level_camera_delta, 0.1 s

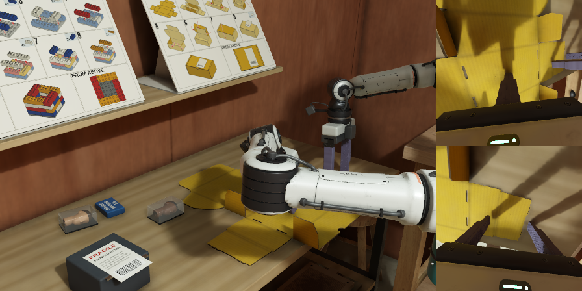R 354 596 1255, 4 99 -11, 61 6 79, 100. L 193 599 1074, 33 87 37, 57 -50 65, 0. Base. Camera 618, 0 37 93, 100 -1 0

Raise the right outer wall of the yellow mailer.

R498510499 L499510500500500500500 B500500500
